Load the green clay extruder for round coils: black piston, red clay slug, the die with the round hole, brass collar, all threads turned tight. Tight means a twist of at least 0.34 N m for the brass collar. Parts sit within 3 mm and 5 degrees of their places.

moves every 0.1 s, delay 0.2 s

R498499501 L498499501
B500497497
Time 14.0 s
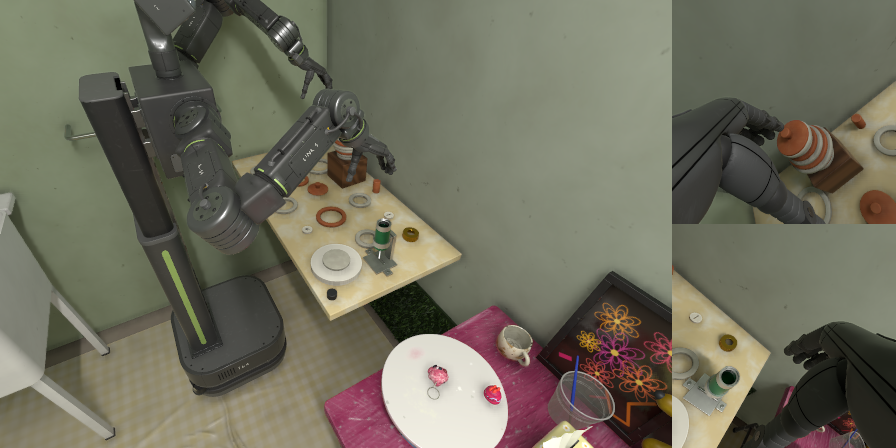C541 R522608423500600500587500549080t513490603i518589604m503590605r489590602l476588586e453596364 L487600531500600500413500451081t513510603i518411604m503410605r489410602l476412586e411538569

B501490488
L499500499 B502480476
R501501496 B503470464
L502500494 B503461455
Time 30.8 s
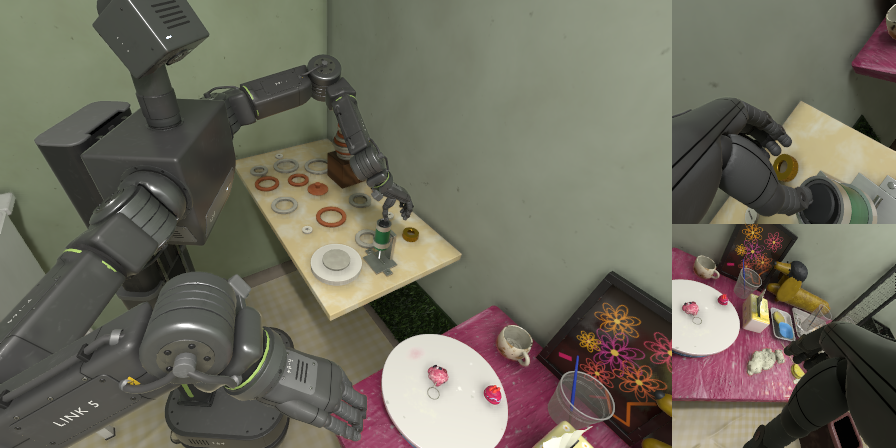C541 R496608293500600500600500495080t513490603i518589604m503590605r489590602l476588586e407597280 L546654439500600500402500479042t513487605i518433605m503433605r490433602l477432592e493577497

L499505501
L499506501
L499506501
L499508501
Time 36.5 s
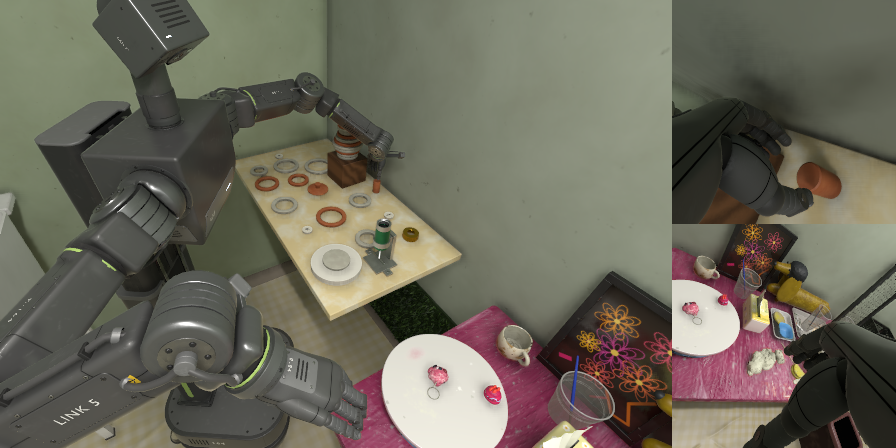C541 R496608294500600500600500495080t513490603i518589604m503590605r489590602l476588586e407597280 L546678535500600500494500400044t513489605i518432605m503432605r490432602l476431592e479596517

L499522499
L499518500
L499514500e501513496
L499508500
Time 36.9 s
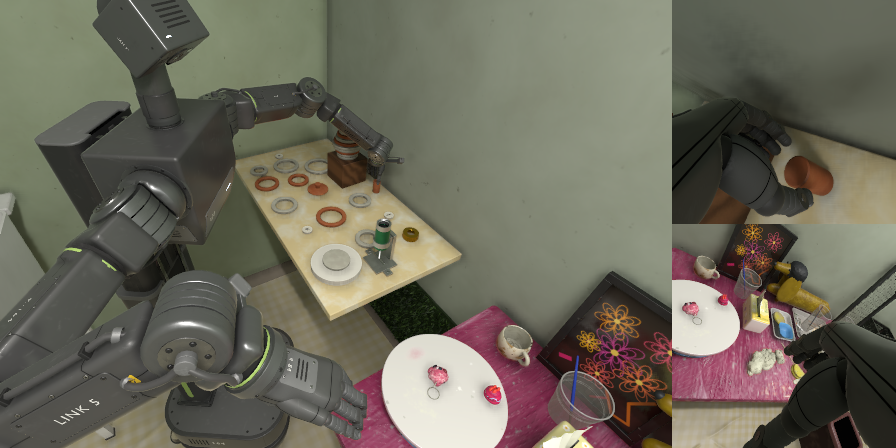C541 R496608294500600500600500495080t513490603i518589604m503590605r489590602l476588586e407597280 L546685535500600500494500400044t513489605i518432605m503432605r490432602l476431592e481600515

hold
hold
hold
Lt500497500i500503500m500503500r500503500l500502500
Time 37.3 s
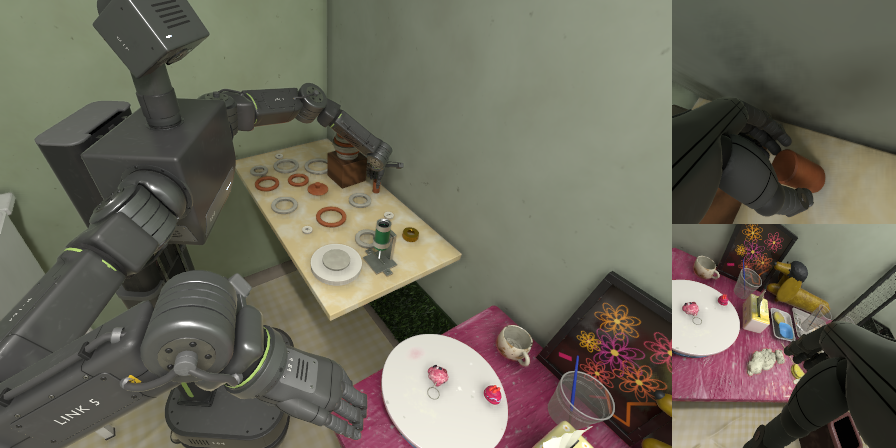C541 R496608294500600500600500495080t513490603i518589604m503590605r489590602l476588586e407597280 L546688535500600500494500400044t513489605i518432605m503432605r490432602l476431592e481602514

Lt500492500i500509500m500508500r500509500l500507500
Lt500488500i500512500m500512500r500512500l500511500
Lt500488500i500512500m500512500r500512500l500511500
Lt500497500i500502500m500501500r500506500
Lt501493498i500504499m500500499r500504500l501504500
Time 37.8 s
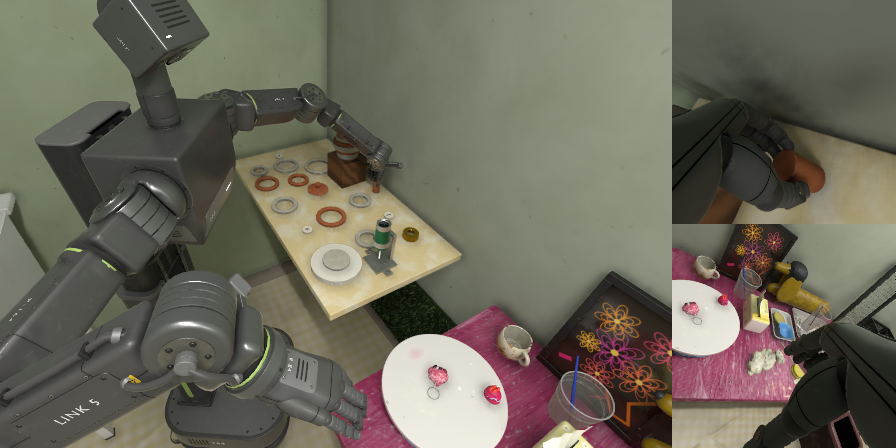C541 R496608294500600500600500495080t513490603i518589604m503590605r489590602l476588586e407597280 L546688535500600500494500400025t513480605i518442606m503443606r490443602l476441592e480602515

Lt501487496i499506498m501501499
Lt501486496i499508498m501503499
L499498500t501486496i499510497m500506498r500501500l500502500
L499490499r500502500l500502500
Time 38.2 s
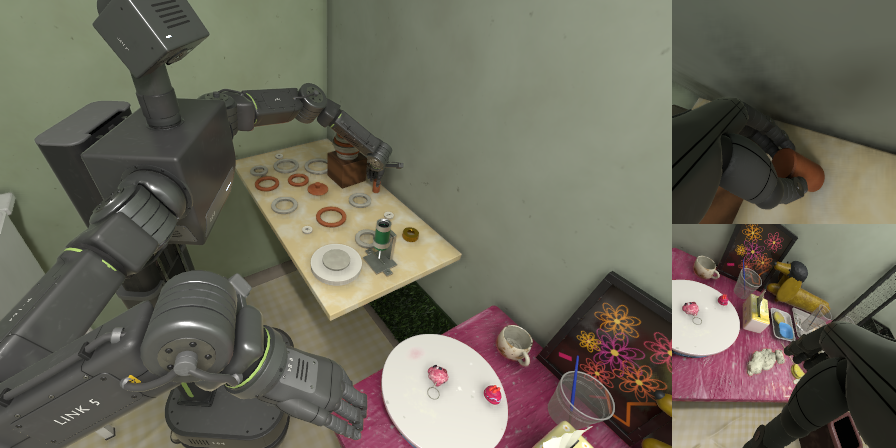C541 R496608294500600500600500495080t513490603i518589604m503590605r489590602l476588586e407597280 L546688535500600500494500400023t513477604i518442606m503441605r490447602l477445592e481602515

L499481496501501499500
L498471484501504499500m501505499
L496465468500508500500
L496460451500512500500
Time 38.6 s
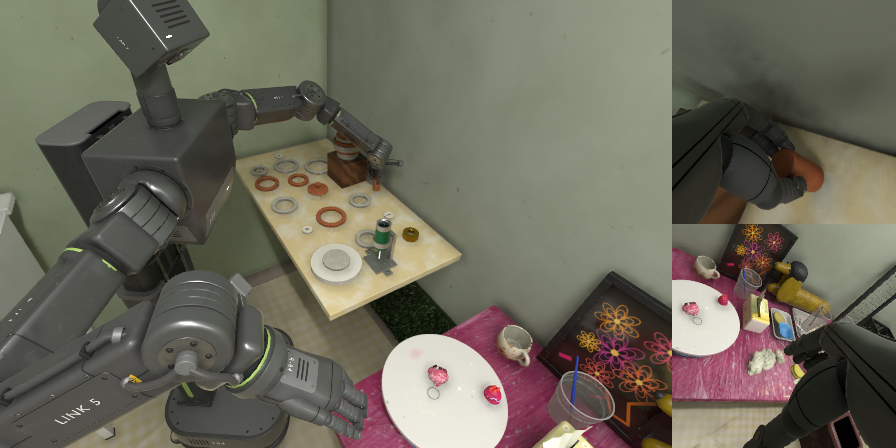C541 R496608294500600500600500495080t513490603i518589604m503590605r489590602l476588586e407597280 L546683533501600500493501400023t513478604i517443605m503442605r490449602l477447592e479599517

L495458440500515500500e497477505
Re502499500 L494458433500517500500e501477500
L494459431500519501500e504472495
L493459430499522501500e507470491
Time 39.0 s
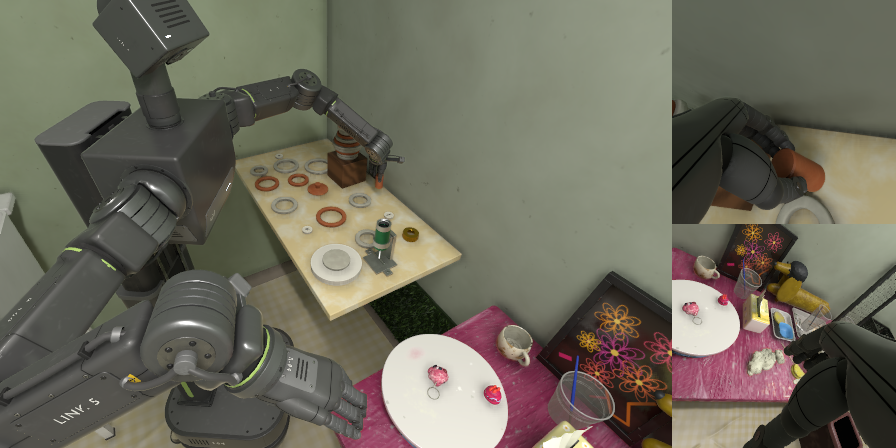C541 R496608294500600500600500495080t513490603i518589604m503590605r489590602l476588586e407597280 L545669514501600501476501403023t513478604i517443605m503442605r490449602l477447592e477591519

Re500498500 L492460430499525501500e509468487
L491461430500529501500e509465485
L490462429500532501500e509467483
L489464428500536501500e508471483
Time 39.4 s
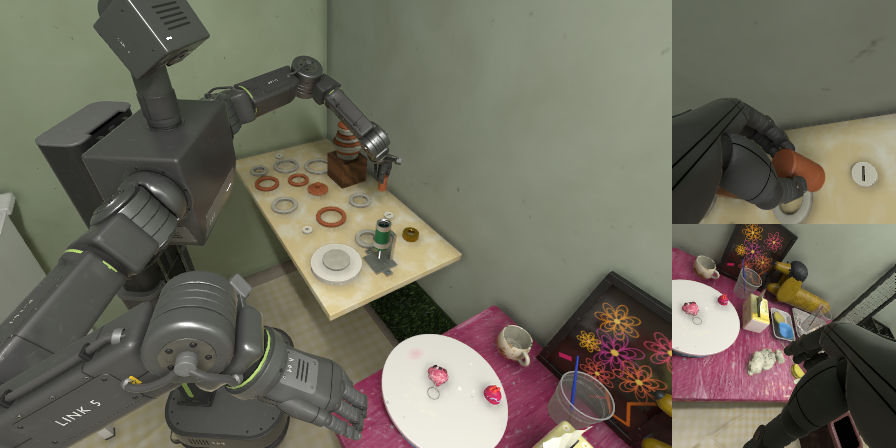C541 R496608293500600500600500495080t513490603i518589604m503590605r489590602l476588586e407597280 L544656493501600500454501411023t513478604i517443605m504442605r490449602l477447592e479583517

L488467427500538501500e508478483
L488474425500538501500e511482480
L487481424499536500500e515487474
L487491427499531500500e518491470
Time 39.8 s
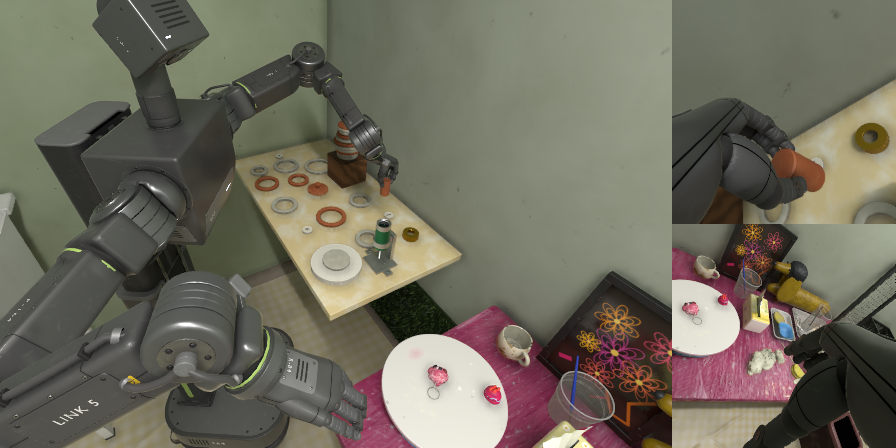C541 R496608293500600500600500495080t513490603i518589604m503590605r489590602l476588586e407596280 L542644467501600501421501439023t513478604i517443605m504442605r490449602l477447592e482573511

L488499433499526500500e520496466
L490506449499519501500e517500472
L493508467499513501500
L496506484499507500500
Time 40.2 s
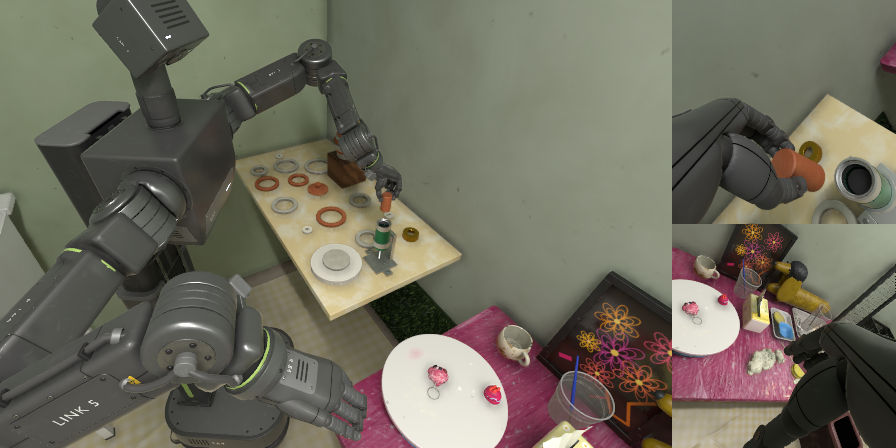C541 R496608293500600500600500495080t513490603i518589604m503590605r489590602l476588586e407596280 L539642441501600501404501473023t513478604i517443605m504442605r490449602l477447592e489569500

hold
hold
hold
L499500500
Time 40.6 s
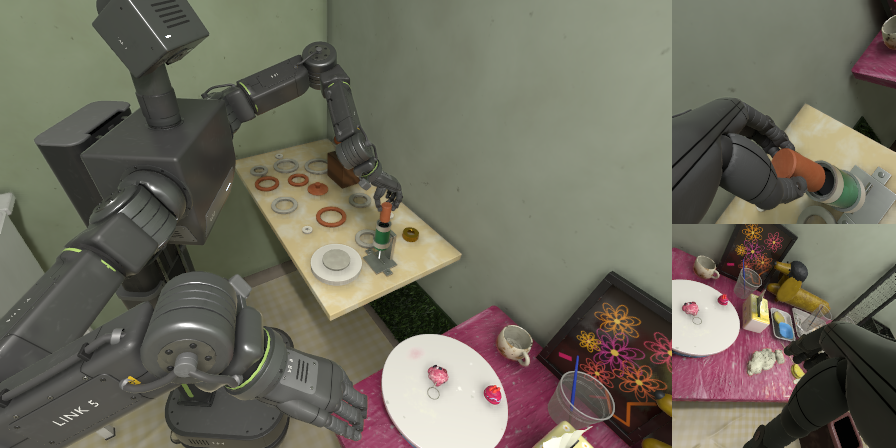C541 R496608293500600500600500495080t513490603i518589604m503590605r489590602l476588586e407596280 L538644436501600500402501479023t513478604i517443605m504442605r490449602l477447592e491570497

hold
L499502501
L499504502
L499505502
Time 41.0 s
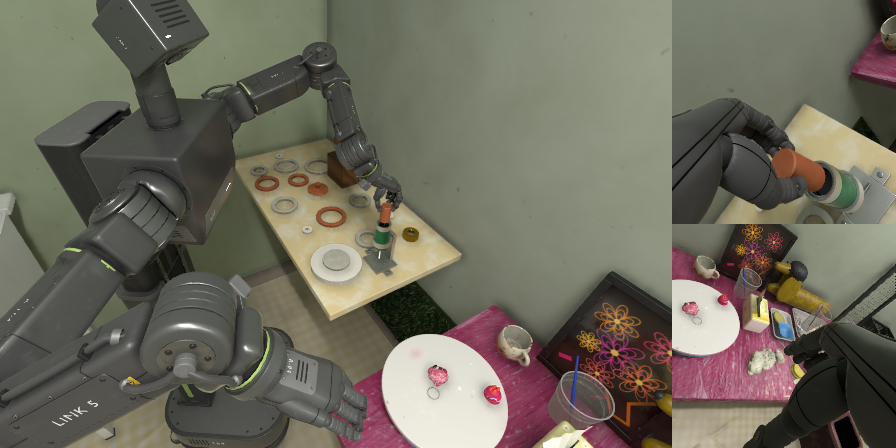C541 R496608293500600500600500495080t513490603i518589604m503590605r489590602l476588586e407596280 L538644436501600500402501479023t513478604i517443605m504442605r490449602l477447592e491570497

L499505502
L499505501
L499506501
L499506501
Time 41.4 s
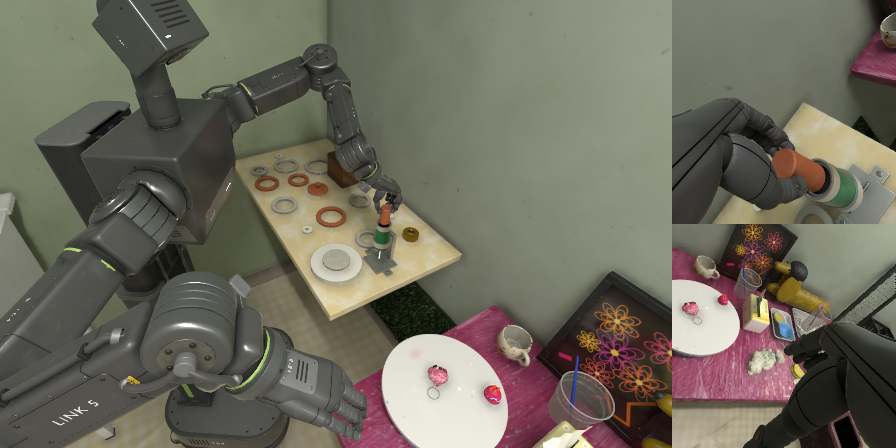C541 R496608293500600500600500495080t513490603i518589604m503590605r489590602l476588586e407596280 L538646436501600500402501479023t513478604i517443605m504442605r490449602l477447592e491571497

L499506501
L499506501
L499505501
L499505501
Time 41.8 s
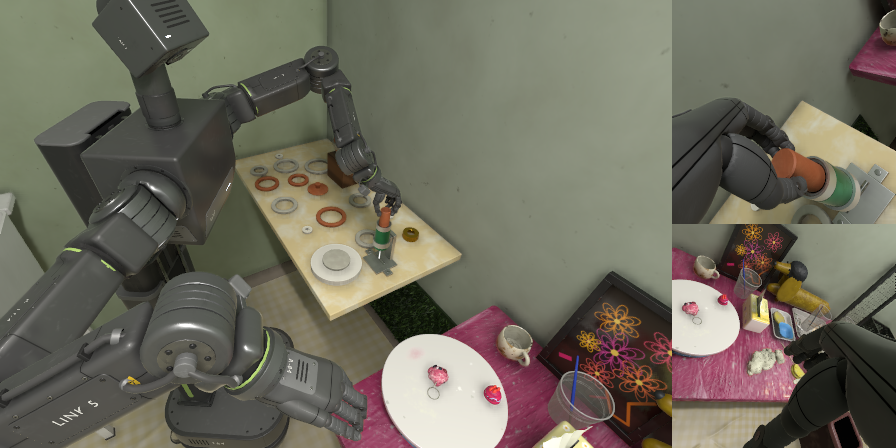C541 R496608293500600500600500495080t513490603i518589604m503590605r489590602l476588586e407596280 L538648436501600500402501479023t513478604i517443605m504442605r490449602l477447592e492573497

L499506501
L499506501
L499506501
hold
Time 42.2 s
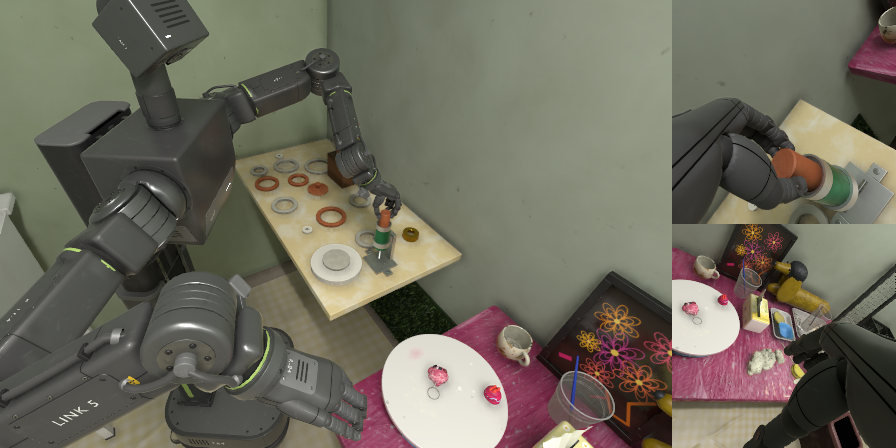C541 R496608293500600500600500495080t513490603i518589604m503590605r489590602l476588586e407596280 L538650436501600500402501479023t513478604i517443605m504442605r490449602l477447592e492573497

hold
L499499501
hold
hold
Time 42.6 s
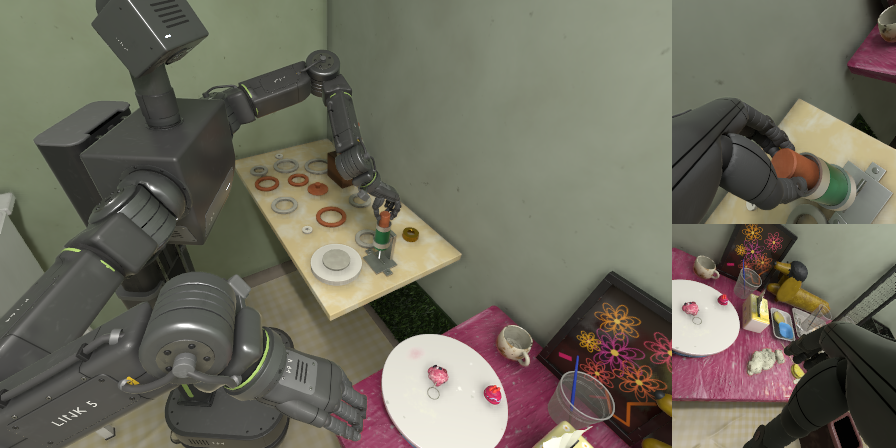C541 R496608293500600500600500495080t513490603i518589604m503590605r489590602l476588586e407596280 L538651436501600500402501479023t513478604i517443605m504443605r490449602l477447592e493574496

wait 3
Lt501491498i500506499m500503499
Lt500498500i500501500m500501500
Lt500501500i500499500m500499500r500499500l500499500
Lt500501500i500499500m500498500r500498500l500498500
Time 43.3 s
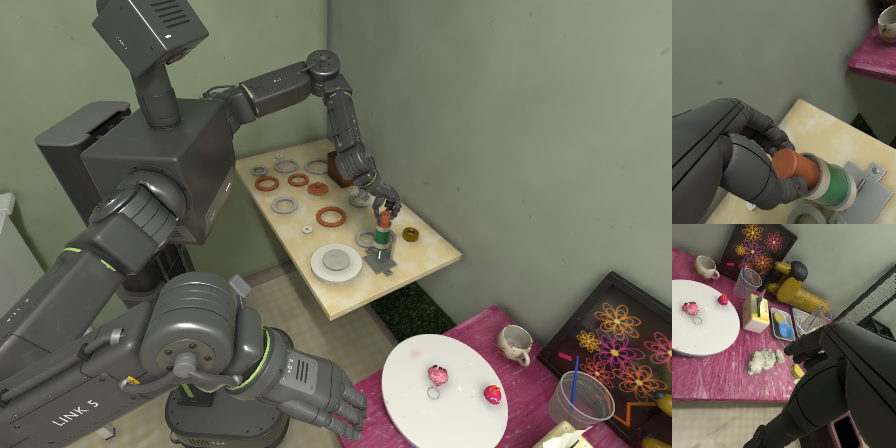C541 R496608293500600500600500495080t513490603i518589604m503590605r489590602l476588586e407596280 L538651436501600500402501479023t513478604i518443605m503442605r490449602l477447592e493574496

Lt500502500i500498500m500498500r500497500l500497500
Lt500502500i500497500m500497500r500497500l500497500
Lt500507500i500493500m500494500r500491500l500491500
Lt500507500i500493500m500493500r500487500l500488500
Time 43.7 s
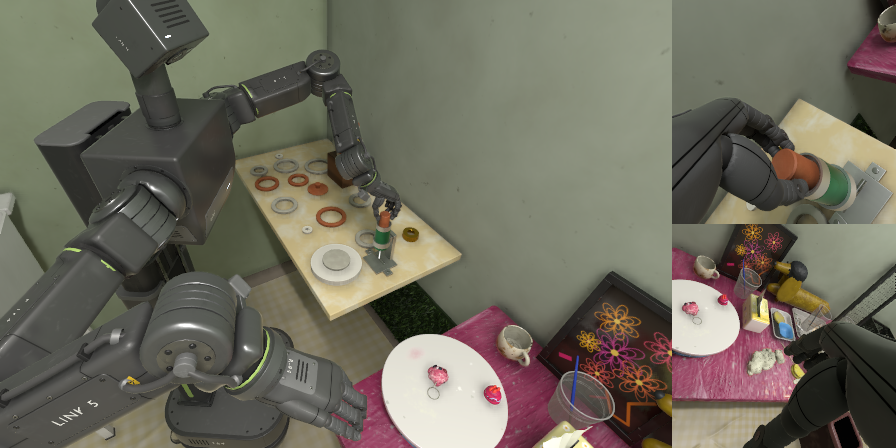C541 R496608293500600500600500495080t513490603i518589604m503590605r489590602l476588586e407596280 L538651436501600500402501479028t512481605i518441606m503440605r490446602l477444592e493574496

Lr500489500l500489500
hold
hold
hold
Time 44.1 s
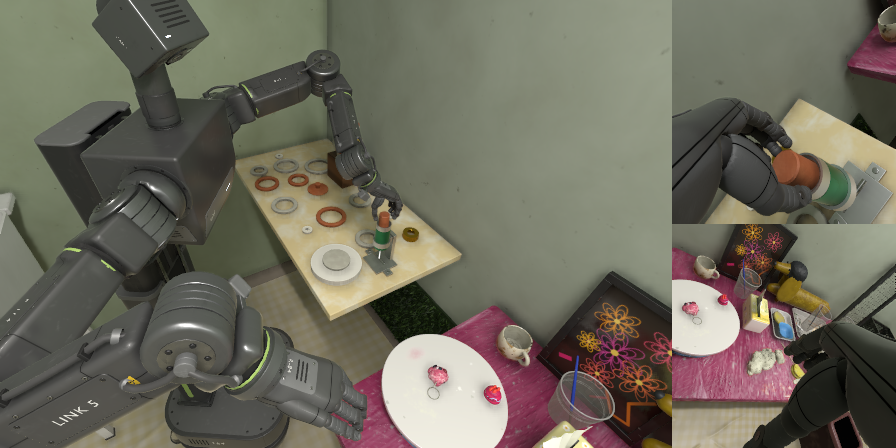C541 R496608293500600500600500495080t513490603i518589604m503590605r489590602l476588586e407596280 L538651436501600500402501479040t512487605i518434606m503434605r489435602l477433592e493574496

L499497501
L499488501
L501481502
L509480505
L517486507
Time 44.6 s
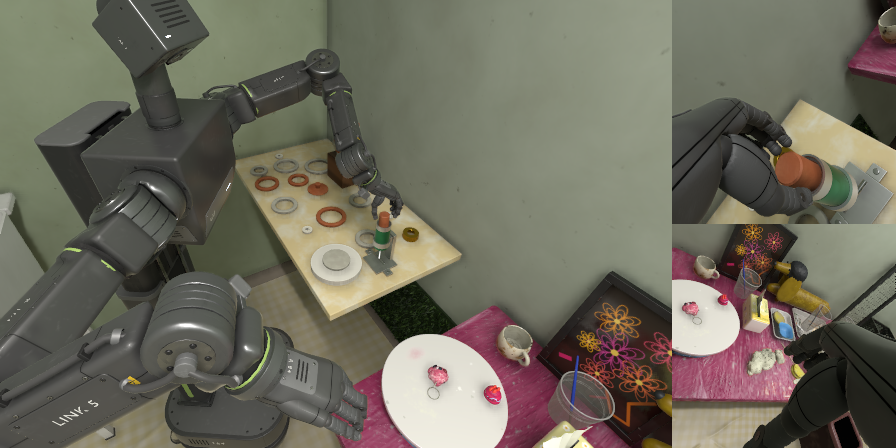C541 R496608293500600500600500495080t513490603i518589604m503590605r489590602l476588586e407596280 L538648436501600500402501479042t512488605i518433606m503433605r489433602l477431592e492573497

L520496508
L517503507
L510504504
L504502502
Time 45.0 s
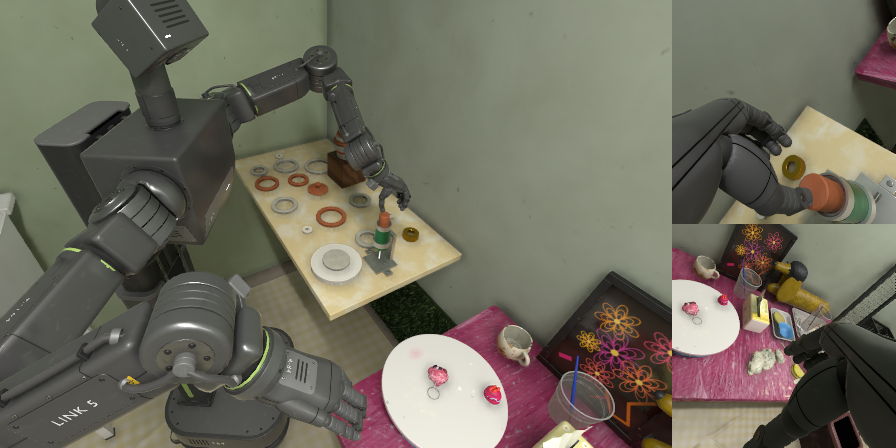C541 R496608293500600500600500495080t513490603i518589604m503590605r489590602l476588586e407596280 L544645438500600500402500479042t512488605i518433606m503433605r489433602l477431592e492573498

L500500501
hold
hold
L499500501
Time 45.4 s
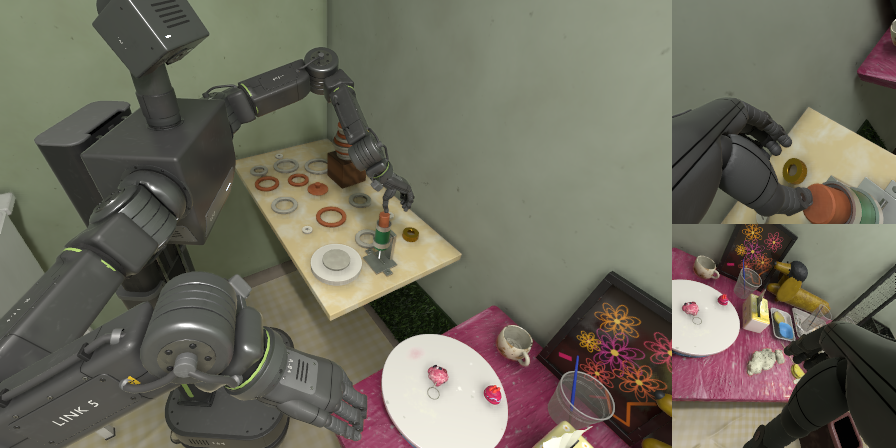C541 R496608293500600500600500495080t513490603i518589604m503590605r489590602l476588586e407596280 L546646439501600500402501479042t512488605i518433606m503433605r489433602l477431592e492573498

L499503501
L499505501
L499506501
L499508501
L499510501e502502497
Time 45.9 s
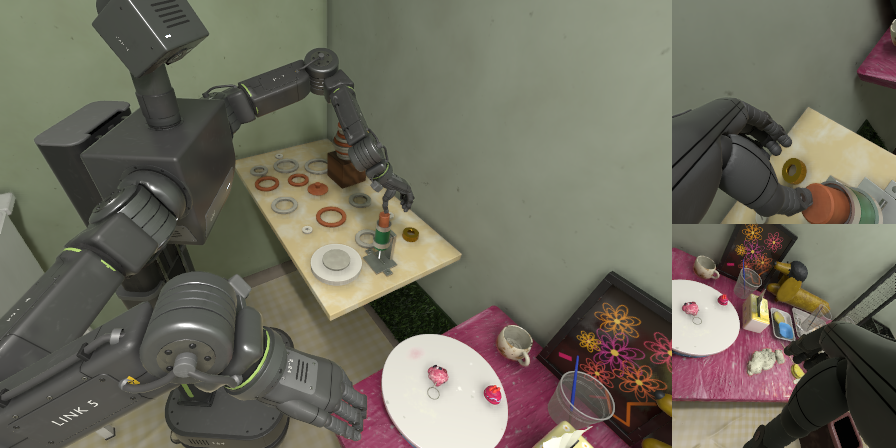C541 R496608293500600500600500495080t513490603i518589604m503590605r489590602l476588586e407596280 L546647439501600500402501479042t512488604i518433606m503433605r489433602l477431592e492574498

L499512502
L500514502t501501501
L500515503t502501501
L500516503t502502501
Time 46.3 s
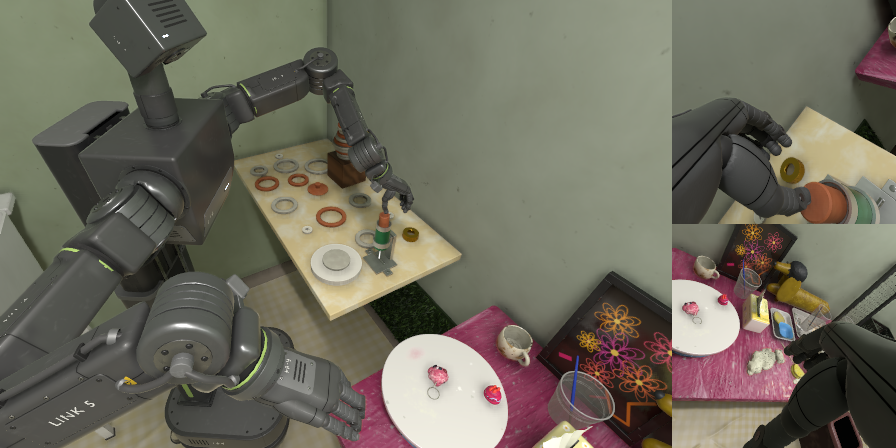C541 R496608293500600500600500495080t513490603i518589604m503590605r489590602l476588586e407596280 L545647438500600500402500479041t512487604i518433606m503433605r489433602l477431592e492573497

L499516502
L499515502
L499515501t502502501
L499515502
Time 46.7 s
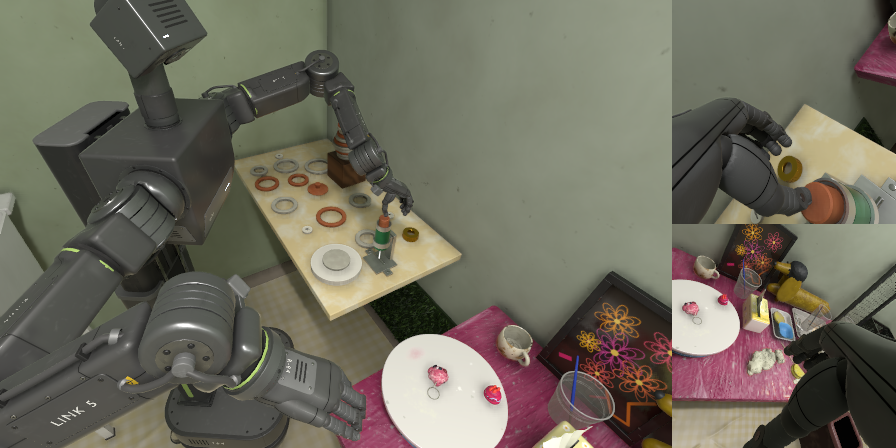C541 R496608293500600500600500495080t513490603i518589604m503590605r489590602l476588586e407596280 L546650439500600499402500479041t512487604i518433606m503433605r489433602l477431592e493575497

L499515502
L499515502t503503501
L499515502
L498515502
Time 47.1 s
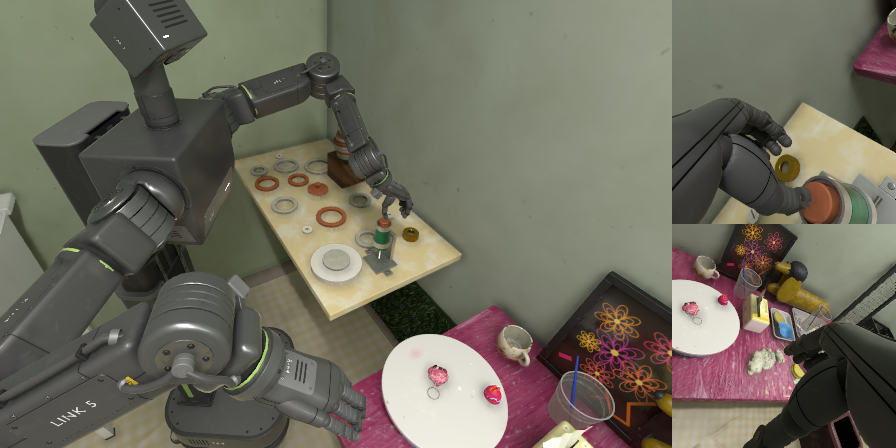C541 R496608293500600500600500495080t513490603i518589604m503590605r489590602l476588586e407596280 L546653439500600500402500479041t512487604i518433606m503433605r489433602l477431592e493577496

L498515501t503504501
L498515501t504504501
L499515501
L499515502
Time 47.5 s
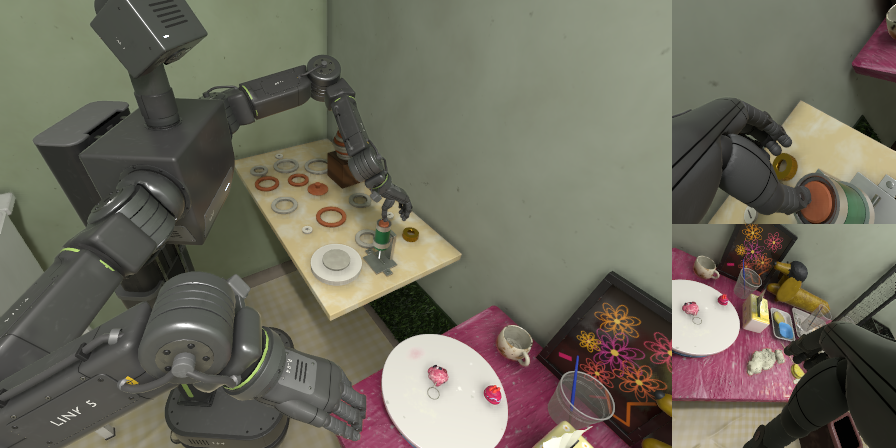C541 R496608293500600500600500495080t513490603i518589604m503590605r489590602l476588586e407596280 L546655439500600500402500479040t512486605i518433606m503433605r489433602l477431592e494578496

L499514502t504506500
L498512501501500499500
L498510501t505506500
hold
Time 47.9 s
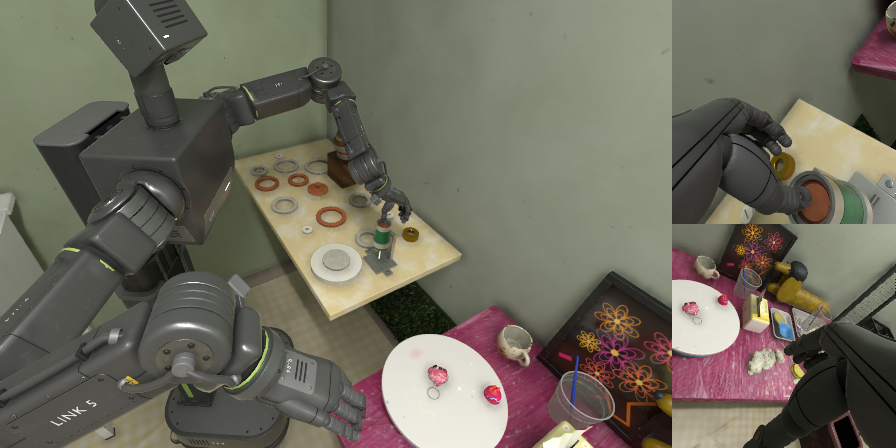C541 R496608293500600500600500495080t513490603i518589604m503590605r489590602l476588586e407596280 L546657439500600500402500479041t512487604i518433606m503433605r489433602l477431592e494579496

hold
L498500501
L498490501e498491501
L499481501500500499500t504506501e497487501
L499476501t499500501
L498482501500500500500t497497500
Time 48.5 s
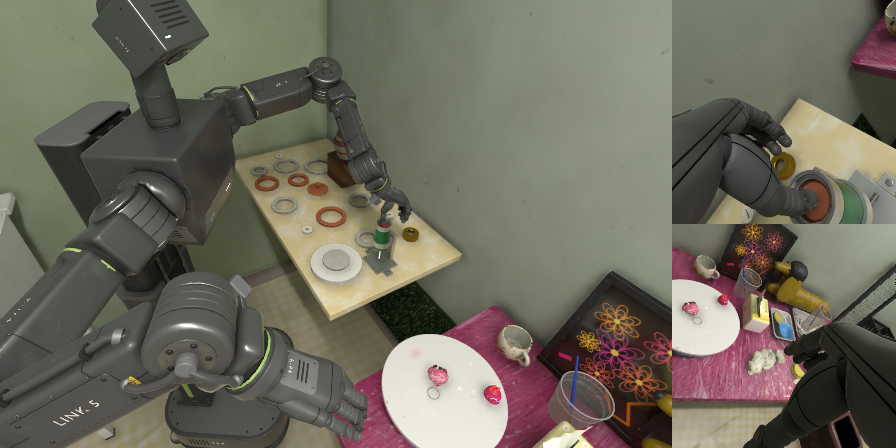C541 R497608293500600500600500495080t513490603i518589604m503590605r489590602l476588586e407596280 L546655439500600500402500479046t516492605i518433606m503433605r489433602l477431592e494577496

Lt496495500
hold
hold
hold
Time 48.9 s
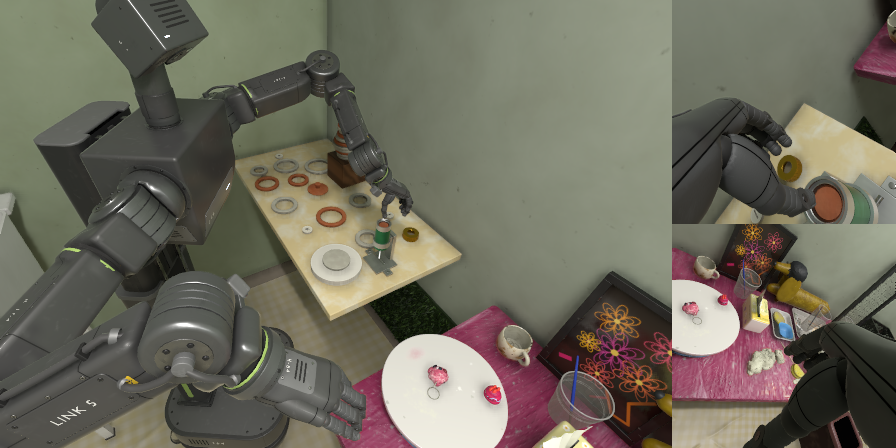C541 R496608293500600500600500495080t513490603i518589604m503590605r489590602l476588586e407596280 L546650439500600500402500479043t513489605i518433606m503433605r489433602l477431592e493575497

hold
Lt500502500i499497500m500504498
Lt500509501i498489501m500518489r500512495l501505500
Lt500517500i496482500m501528473r501529480l504524493
Lt500520498i496481498m502525466r502531464l505534478
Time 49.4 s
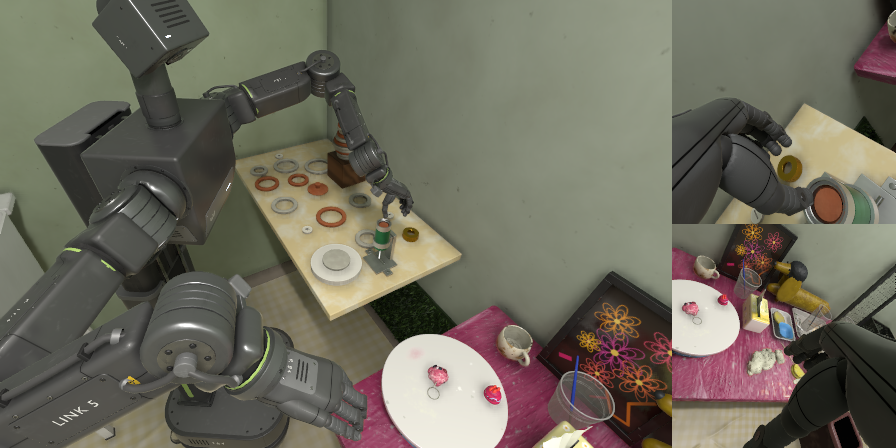C541 R496608293500600500600500495080t513490603i518589604m503590605r489590602l476588586e407596280 L546650439500600500402500479043t512489605i517432606m503435604r489434602l477431592e493575497

Lm502514472r502521462l504529463
Lm501504485r501507475l502514465
Lm500502494l500503480
Lm500500496r500500497l500500492
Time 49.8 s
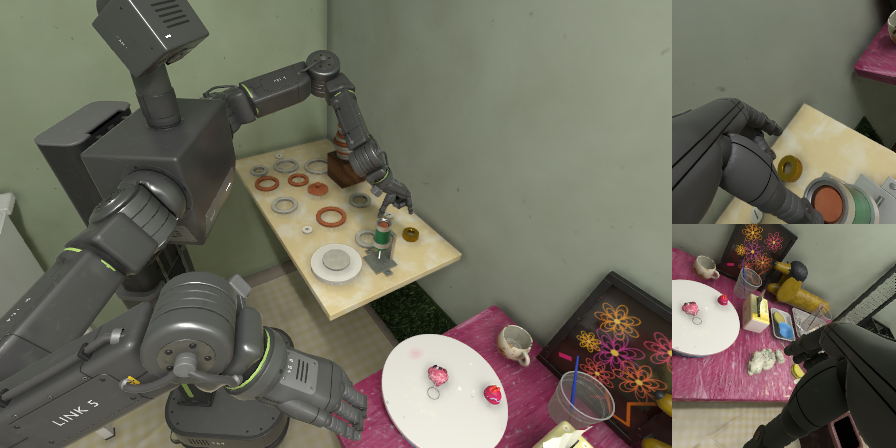C541 R496608293500600500600500495080t513490603i518589604m503590605r489590602l476588586e407596280 L546650439500600500402500479058t512509604i513412604m505464569r491467564l482467564e493575497

L498500503t501493501i500503501m500499496r500499496l500499497
L494502510t501490498i500508501m500499497
L488504521t500486493i499511496
L478508536t500487488i500511492
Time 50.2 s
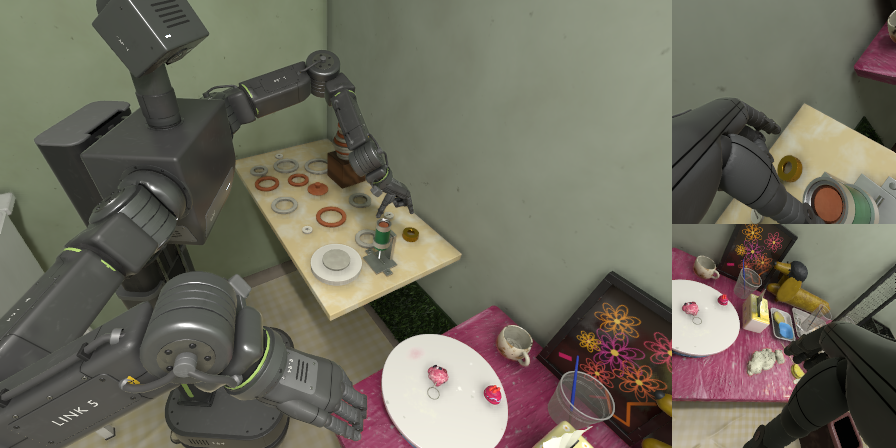C541 R496608293500600500600500495080t513490603i518589604m503590605r489590602l476588586e407596280 L545650439500600500402500479056t513507604i513412604m505464563r492466557l482467550e492575498

L470511550500499500500t500490488i500512486
L464513559t500498498i500505497e461517555
L461515564500498500500t499496499i500505500m500500498r500500498l500500499e452523557
L460516565500496500500t500498498i500501497m500500499r500500499l501500500e443528557
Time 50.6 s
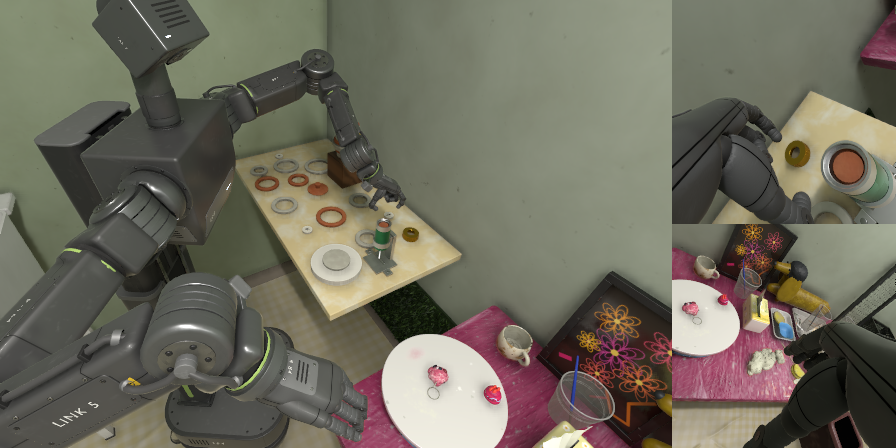C541 R496608293500600500600500495080t513490603i518589604m503590605r489590602l476588586e407596280 L538653452500600500402500479032t513491593i513429595m505463563r492466556l482467550e483578512

L460516565500494501500t500498498i501502498e435532553
L460516565500490501500t500496499i500504498m500500499r500500499l500500499e431530545
L460515565500487500500t500500499i500500498m500500501r500500501l500500501e428525535
L460515565500482500500t500497499i500501499l500501500e430519526
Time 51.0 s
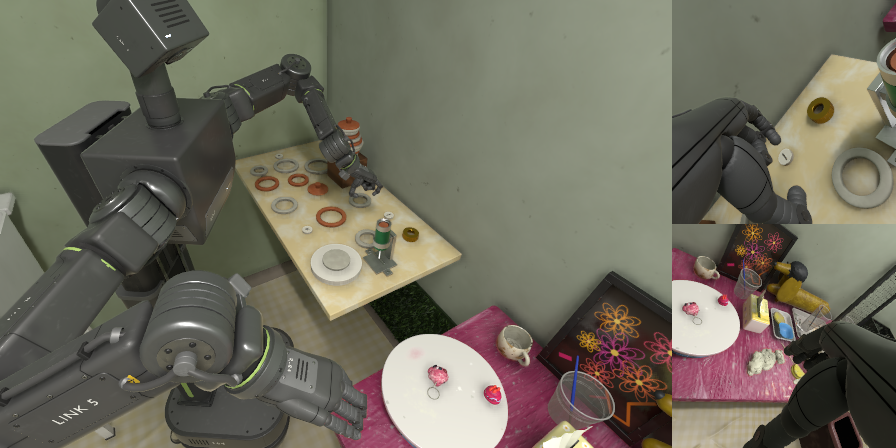C541 R496608293500600500600500495080t513490603i518589604m503590605r489590602l476588586e407596280 L523659473500600500403500474029t513489592i513431594m505463561r492466555l482467550e460588530

L460515565501478500500t500502499i500497498l500500501
L460516565501475501500i500499499
L460516566501474501500e440504509
L460516566500476500500
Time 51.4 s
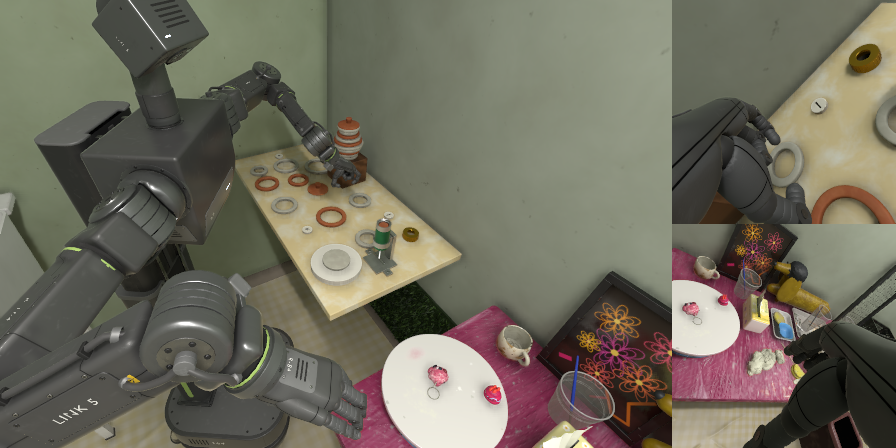C541 R496608294500600500600500495080t513490603i518589604m503590605r489590602l476588586e407596280 L508664496500600500412500453028t513488591i513432592m505463562r492466556l482467550e435594537

L460515566501479500500
L460515565501483500500
L460515565501487500500
L460515565500491500500
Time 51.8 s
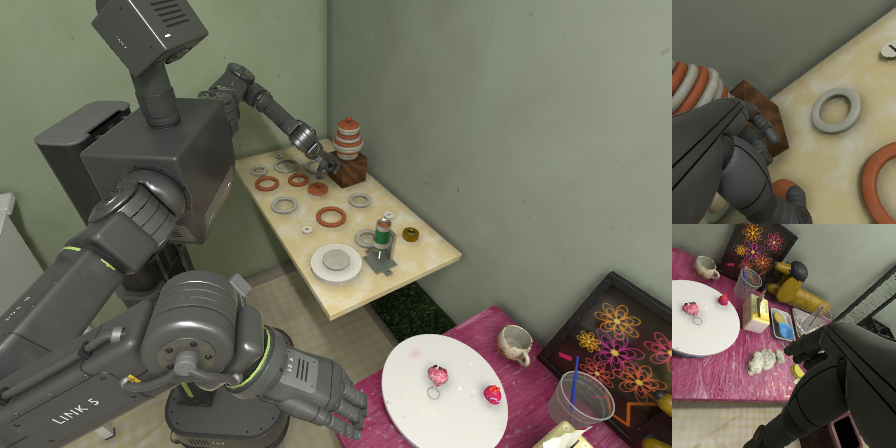C541 R496608294500600500600500495080t513490603i518589604m503590605r489590602l476588586e407596280 L494670518500600500428500431029t513489591i513432592m505463562r492466556l482467550e414594537

L460515565500494500500e457492489
L460515565500496500500e463493489
L460515565501497500500e471494490
L460515565501497500500
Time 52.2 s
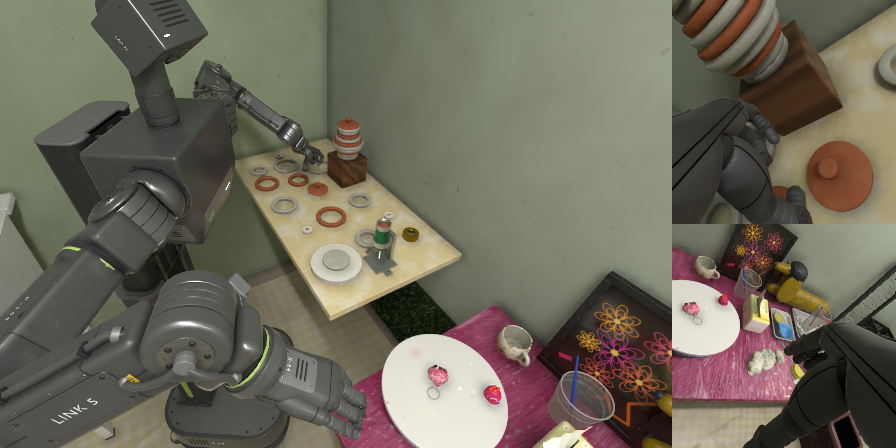C541 R496608294500600500600500495080t513490603i518589604m503590605r489590602l476588586e407596280 L479675540500600499436499423029t513489591i513432592m505463562r492466556l482467550e399591533

L460515565501497500500
L461515565500497500500
L461515565500497500500
L461515565501497500500
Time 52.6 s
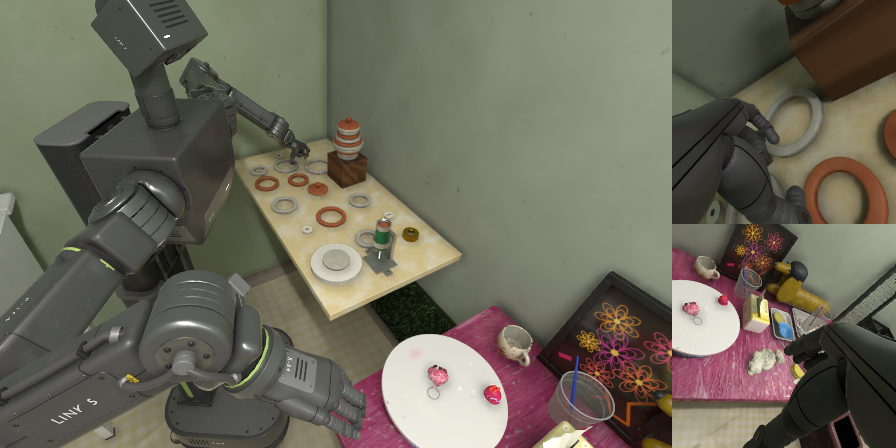C541 R496608294500600500600500495080t513490603i518589604m503590605r489590602l476588586e407596280 L464681563500600499438500421029t513489591i513432592m505463562r492466556l482467550e394588531

L461515564501497500500
L462515562
L465513559501498500500
L472510548501498500500
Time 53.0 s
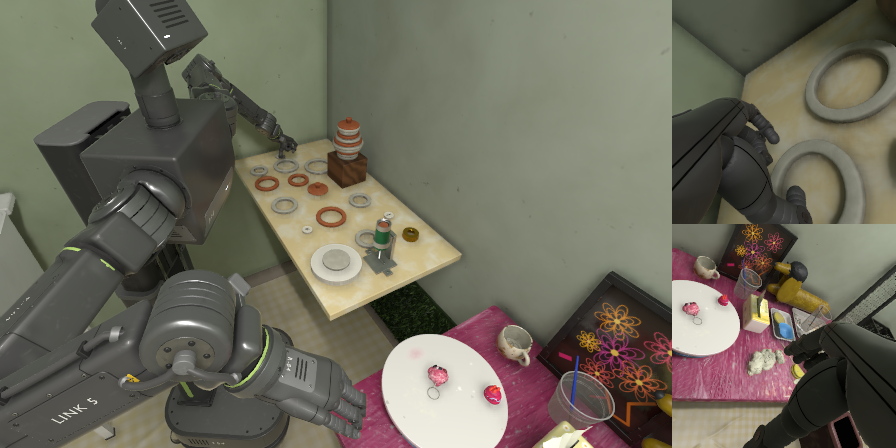C541 R496608294500600500600500495080t513490603i518589604m503590605r489590602l476588586e407596280 L450687585500600499441499419029t513489591i513432592m505463562r492466556l482467550e401588533

L480507536
L490503520
L496501509
hold
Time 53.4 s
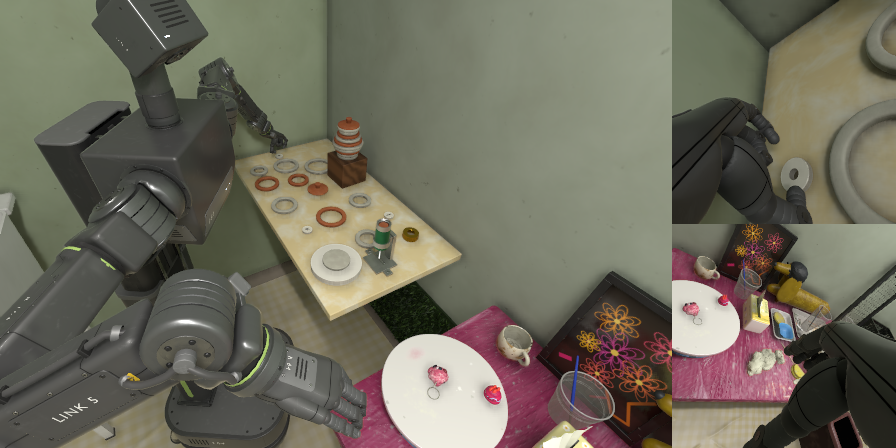C541 R496608294500600500600500495080t513490603i518589604m503590605r489590602l476588586e407596280 L440690600501600499442500418029t513489591i513432592m505463562r492466556l482467550e409591536

hold
hold
hold
hold
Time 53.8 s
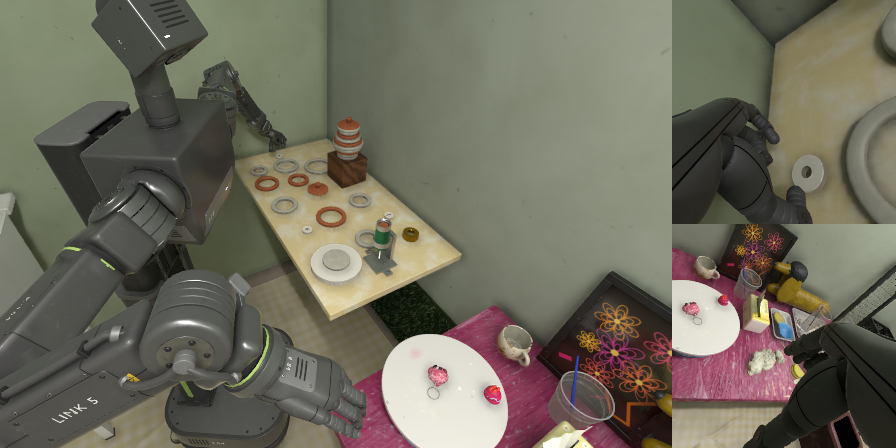C541 R496608294500600500600500495080t513490603i518589604m503590605r489590602l476588586e407596280 L439690602500600500443500418029t513489591i513432592m505463562r492466556l482467550e411592536

L500500499
L500500498
hold
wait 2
L501505498498500500500e525497503
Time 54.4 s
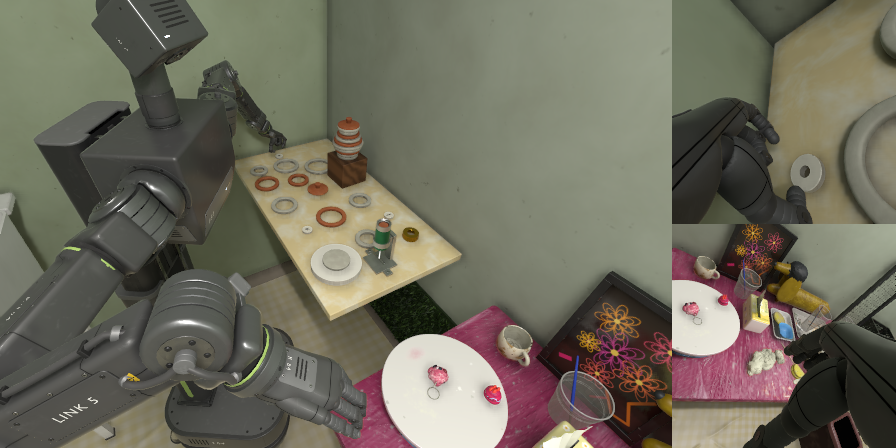C541 R496608294500600500600500495080t513490603i518589604m503590605r489590602l476588586e407596280 L439691602500600500443500418029t513489591i513432592m505463562r492466556l482467550e411592536

L501511499499500500500
L501516501501500500500
L500518502
L499518501
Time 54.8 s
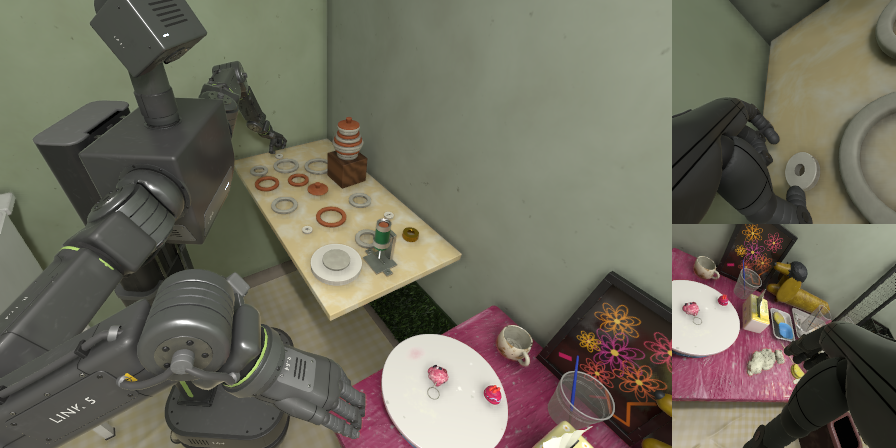C541 R496608294500600500600500495080t513490603i518589604m503590605r489590602l476588586e407596280 L439694601500600499442499418029t513489591i513432592m505463562r492466556l482467550e422593538

L499515499
L499509499
hold
hold
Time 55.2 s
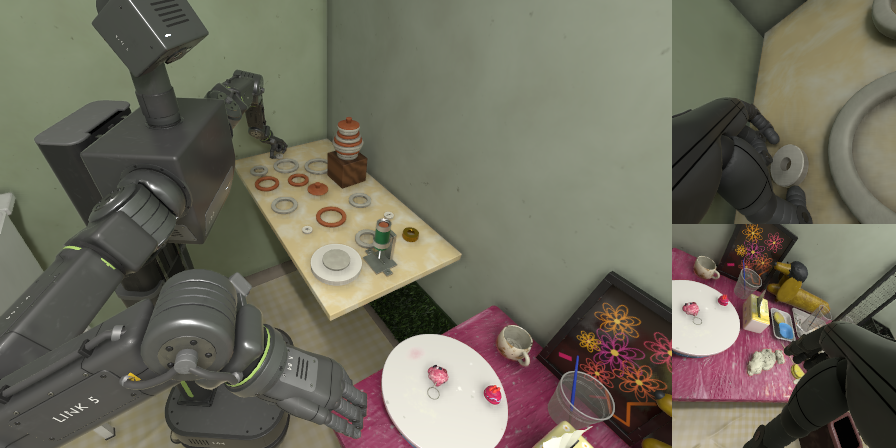C541 R496608294500600500600500495080t513490603i518589604m503590605r489590602l476588586e407596280 L439699602500600500442500418029t513489591i513432592m505463562r492466556l482467550e430598537

hold
Lt500497500i500503500
Lt501490500i501508500
hold
Lt500497499i500502499m500500499r500500499l500500499
Lt500497498i500503498m500500497r500500497l500500498
